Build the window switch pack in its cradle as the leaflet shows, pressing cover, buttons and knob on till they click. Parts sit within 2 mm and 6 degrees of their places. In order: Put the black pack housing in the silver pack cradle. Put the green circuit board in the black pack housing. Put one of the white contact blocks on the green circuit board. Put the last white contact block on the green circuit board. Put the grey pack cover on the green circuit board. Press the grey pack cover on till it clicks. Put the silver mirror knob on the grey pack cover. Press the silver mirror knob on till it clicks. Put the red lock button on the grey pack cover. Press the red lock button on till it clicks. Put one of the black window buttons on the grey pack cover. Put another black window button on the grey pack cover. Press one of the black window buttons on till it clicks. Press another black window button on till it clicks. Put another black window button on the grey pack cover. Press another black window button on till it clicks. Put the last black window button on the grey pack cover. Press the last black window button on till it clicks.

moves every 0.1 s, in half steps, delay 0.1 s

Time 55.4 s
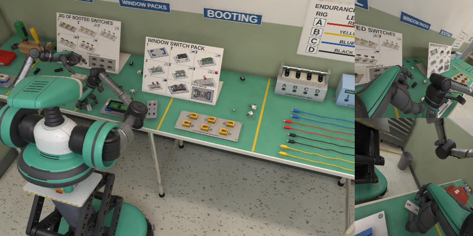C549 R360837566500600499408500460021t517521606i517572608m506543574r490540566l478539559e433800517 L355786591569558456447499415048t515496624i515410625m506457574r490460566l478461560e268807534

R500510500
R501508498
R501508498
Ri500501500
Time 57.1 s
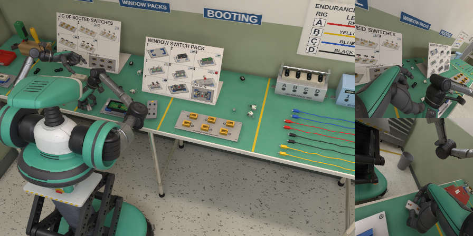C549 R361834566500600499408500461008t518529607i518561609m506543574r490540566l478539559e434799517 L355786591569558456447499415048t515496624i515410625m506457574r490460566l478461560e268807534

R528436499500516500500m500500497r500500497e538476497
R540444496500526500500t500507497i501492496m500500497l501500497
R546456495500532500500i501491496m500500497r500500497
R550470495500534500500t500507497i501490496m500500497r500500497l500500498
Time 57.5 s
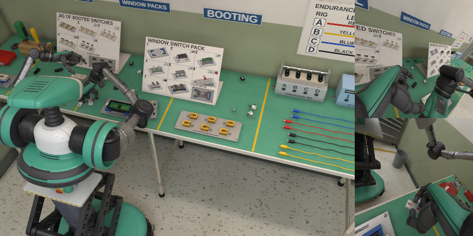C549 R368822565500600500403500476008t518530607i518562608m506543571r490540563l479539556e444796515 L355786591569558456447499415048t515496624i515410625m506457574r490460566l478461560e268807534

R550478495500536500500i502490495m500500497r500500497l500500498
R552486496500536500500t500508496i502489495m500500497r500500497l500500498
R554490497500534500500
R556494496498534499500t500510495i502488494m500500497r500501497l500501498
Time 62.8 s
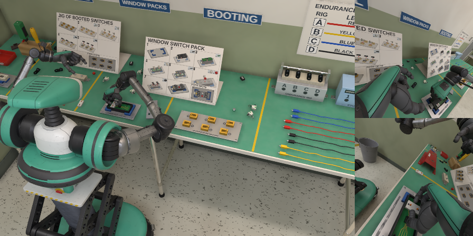C549 R396830564496599487405500531013t517526608i518563608m506545563r490543556l478542551e465801497 L355786591569558456447499415048t515496624i515410625m506457574r490460566l478461560e268807534

Rt500498499i499509499m500500506l500499503
Ri499508500m500500506r500498507l501498506
Ri499506500m500500506r500499505l500499504
R498496499m500499505r500500504
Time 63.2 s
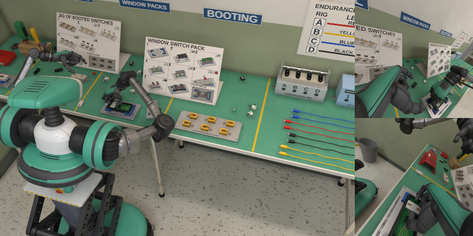C549 R396830564496599487405500531018t517524607i517570606m506545570r490540562l478540556e465801497 L355786591569558456447499415048t515496624i515410625m506457574r490460566l478461560e268807534

R497490501i499504501m500499504r500500502l500500502
R490476502r500500502
R480458503503500499500i500497501r500500502
R456452506505498498500i501496500l501500501
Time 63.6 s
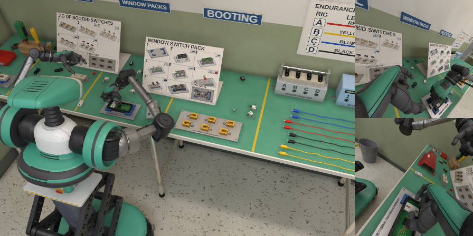C549 R394826564496599488405500531019t517524607i516573608m506544574r490540565l478540558e464799499 L355786591569558456447499415048t515496624i515410625m506457574r490460566l478461560e268807534

R425460513511494497500r500500501
R404478515514494496500i500498500
R402492514514494496500l500499501
R415500511513496498500
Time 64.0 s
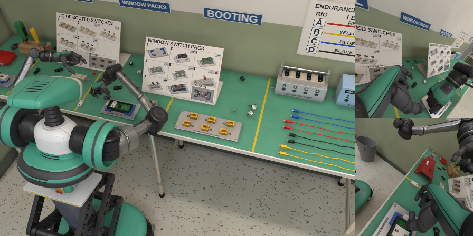C549 R377820568499600496404501527017t517524607i517570608m506544574r490540566l479539559e454797508 L354786591569558456447499415048t515496624i515410625m506457574r490460566l478461560e268807534

R431502511510496498500e463492528
R453502507
R478502502
hold
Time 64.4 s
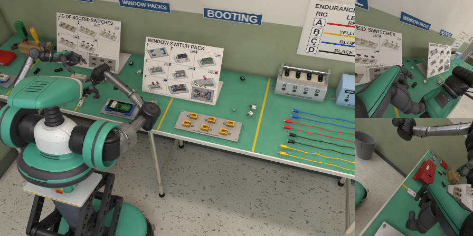C549 R366821569500600500403501526017t517524607i517570608m506544574r490540566l479539560e448796512 L354786591569558456447499415048t515496624i515410625m506457574r490460566l478461560e268807534

hold
hold
hold
R470508509t500497500i500503500
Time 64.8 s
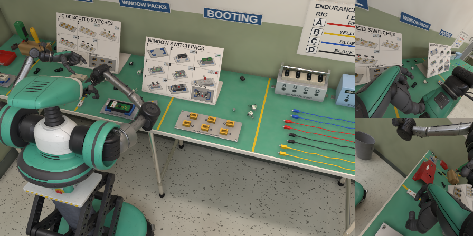C549 R366821569500600500403500526017t517524607i517570608m506544574r490540566l479539560e449796512 L355786591569558456447499415048t515496624i515410625m506457574r490460566l478461560e268807534

R439518517500498500500t499497500
R423528521
R428532521503498499500
R447538515
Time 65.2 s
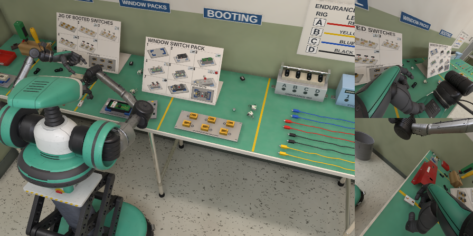C549 R353826573501600499403501524021t516522607i517572608m506544574r490540566l479539560e437797517 L354786591569558456447499415048t515496624i515410625m506457574r490460566l478461560e268807534

R466538509
R485528503
R496516500
R500508500
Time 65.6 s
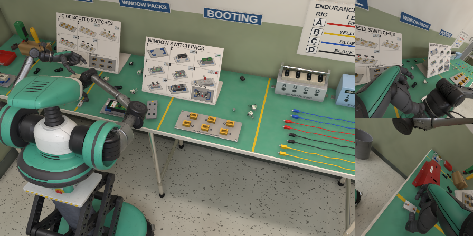C549 R348832575501600500403501524021t516522607i517573608m506544574r490540566l479539560e433799517 L355786591569558456447499415048t515496624i515410625m506457574r490460566l478461560e268807534

hold
R500502500
hold
hold
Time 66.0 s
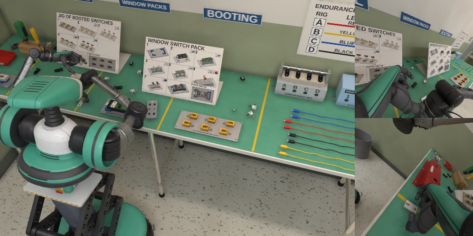C549 R348833575500600500403500524021t516522607i517573608m506544574r490540566l479539560e433800517 L355786591569558456447499415048t515496624i515410625m506457574r490460566l478461560e268807534

hold
R498506499
R496514500
R496520500
R497520501
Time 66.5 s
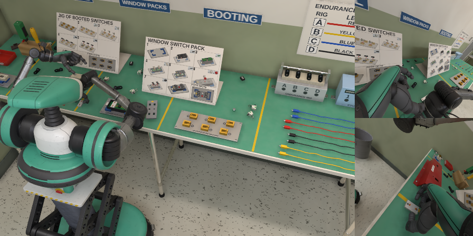C549 R348836575501600500403500524021t516522607i517573608m506544574r490540566l479539560e433801517 L355786591569558456447499415048t515496624i515410625m506457574r490460566l478461560e268807534

R498516499499500502500
R500512500
R500508500
R500508500
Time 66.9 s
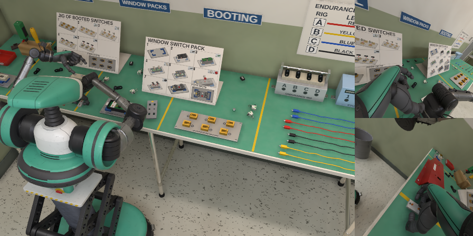C549 R348838575500600500403500524021t516522607i517572608m506544574r490540566l479539560e432802516 L355786591569558456447499415048t515496624i515410625m506457574r490460566l478461560e268807534

hold
hold
R501498498t501503500i500498501
R500492500t501505500i500496501
R498490499
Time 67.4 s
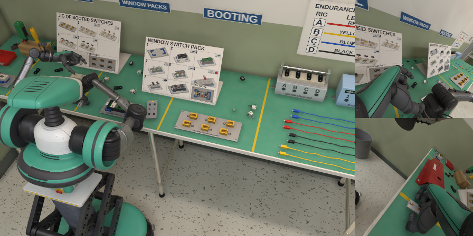C549 R347838575500600500403500524020t517523606i517571608m506544574r490540566l479539560e432802516 L355786591569558456447499415048t515496624i515410625m506457574r490460566l478461560e268807534

Ri500495500
Rt500502500i501495500
Ri501495500
Rt500502500i501495500
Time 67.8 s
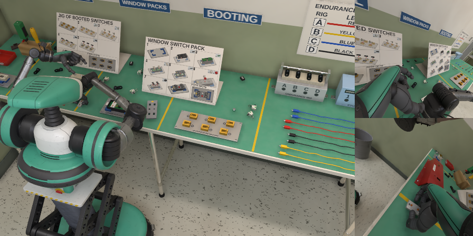C549 R347837575500600500403500524012t517527607i518565608m506544574r490540566l479539560e432802516 L355786591569558456447499415048t515496624i515410625m506457574r490460566l478461560e268807534

R502496501t500503500i500495500
R503482499t500504500i500495500
R508462498t500500499i500499500e511480506
R521444495t501503498i501496497m500500499r500500499l500501499e523474503
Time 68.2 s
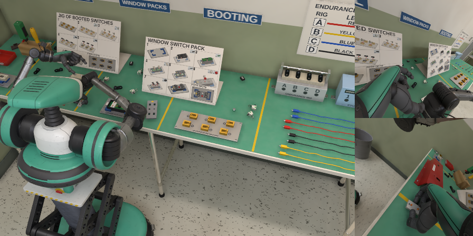C549 R348835575500600500403500524009t517529607i518561609m506544574r490540566l479539560e433800517 L355786591569558456447499415048t515496624i515410625m506457574r490460566l478461560e268807534

R537436490500502500500t501507496i502493495m500500497r500500497l501500497e534474500
R558442485500504500500t501509496i502491495
R576450481500504500500m500500497r500500497l501501497
R591466478498506499500t500509496i501489495m500500497r500500497l501501497
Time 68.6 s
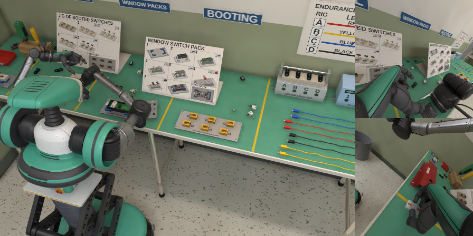C549 R357823572500600501403499526008t518530607i519562608m506544571r490540563l479539557e443796515 L354786591569558456447499415048t515496624i515410625m506457574r490460566l478461560e268807534

R595478475498506499500m500500497
R596488476498504499500m500500497r500500497l500500498
R594494477497504501500
R588500479497504501500i502489494m500500497r500501497l500500498
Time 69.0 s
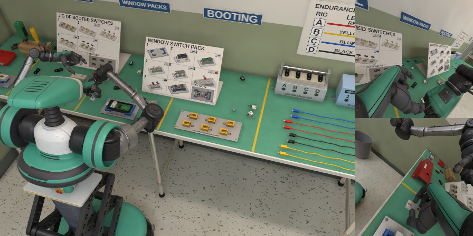C549 R376818568500600501404500530008t518529607i518562609m506544567r490540560l479540554e457797506 L355786591569558456447499415048t515496624i515410625m506457574r490460566l478461560e268807534

R578504480498504499500e551498455
R565504485m500500497r500501498l500501498
R549504488
R529502493m500501498r499501498
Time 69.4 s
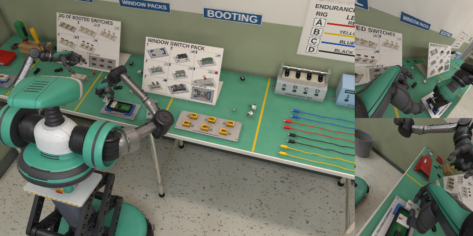C549 R391819564500600501405500532008t518529608i518562608m507544564r490541557l479540552e466797498 L355786591569558456447499415048t515496624i515410625m506457574r490460566l478461560e268807534

R511500497
hold
hold
R531500494496500500500
